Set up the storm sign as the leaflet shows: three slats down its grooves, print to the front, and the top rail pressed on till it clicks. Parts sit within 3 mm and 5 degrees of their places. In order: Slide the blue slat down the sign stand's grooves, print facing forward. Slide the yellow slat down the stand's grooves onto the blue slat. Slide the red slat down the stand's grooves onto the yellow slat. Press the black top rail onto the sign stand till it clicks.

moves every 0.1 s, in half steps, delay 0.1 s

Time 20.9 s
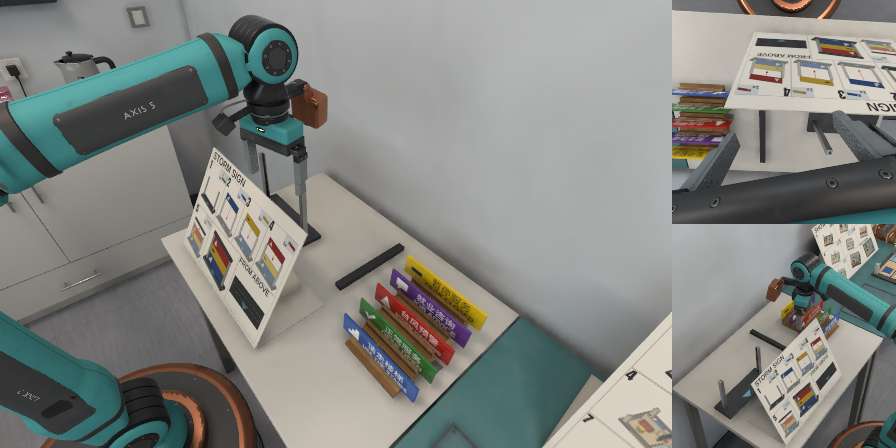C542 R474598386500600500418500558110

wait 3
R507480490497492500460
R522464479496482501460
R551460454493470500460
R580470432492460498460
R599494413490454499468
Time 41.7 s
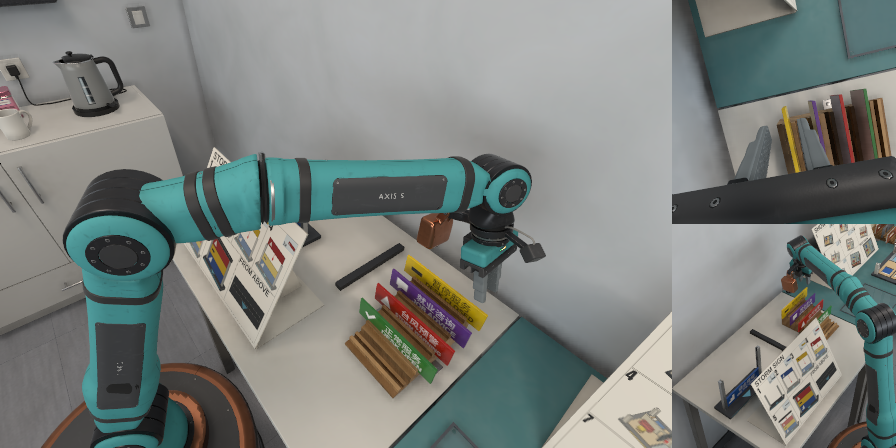C542 R577639351517596479422500437032

R496568502
R497548500
R497530500
hold
hold
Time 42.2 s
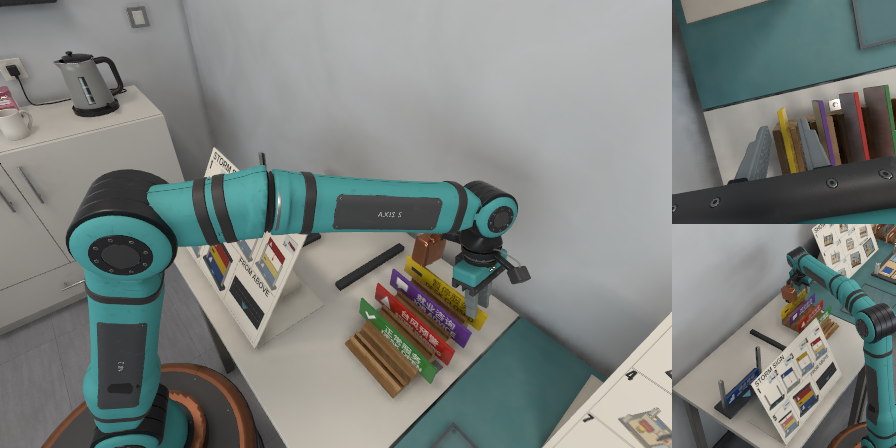C542 R577652352517596478422500437032

hold
R498498499501500498468
hold
hold
hold
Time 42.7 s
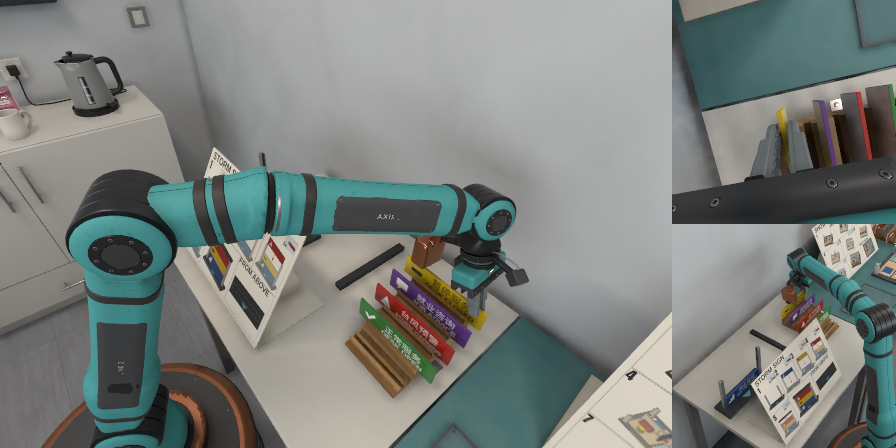C542 R577653351517596479422500437005

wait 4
R494496501
hold
hold
R497472500
R497448500
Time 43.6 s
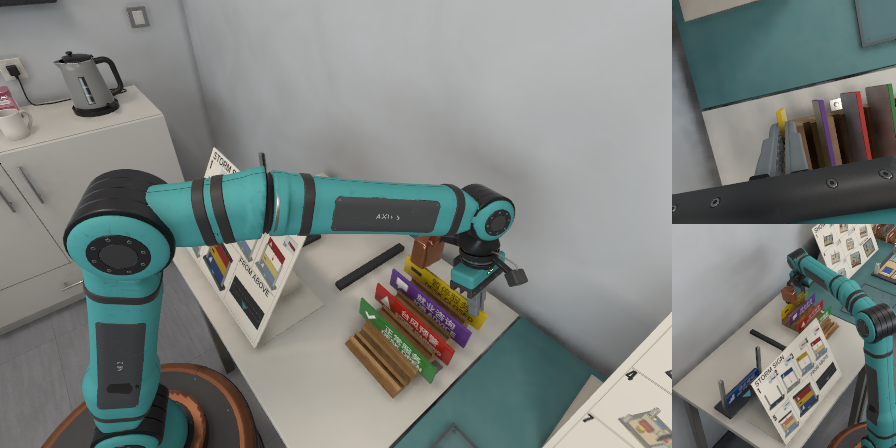C542 R576653352518596479422500437005

R496420502
R487404508
R465398526
R439400549
R413410570
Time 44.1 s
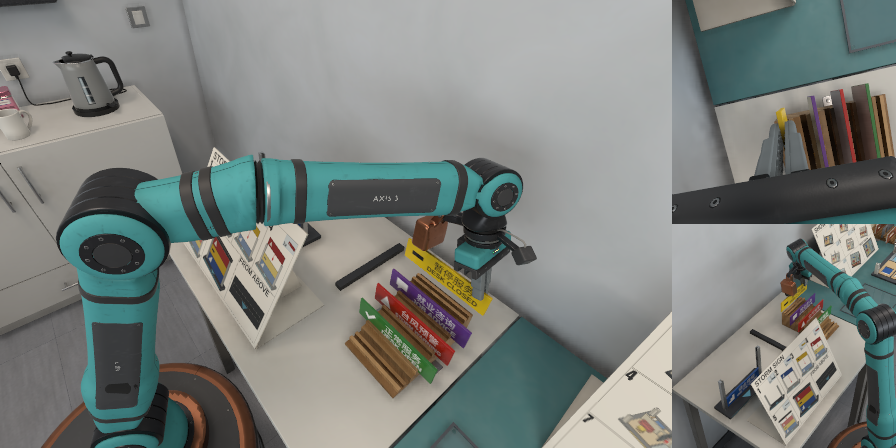C542 R574639353518596479422501437005

R395424584
R386438592500502503500
R381448596
R379456599
R376462600
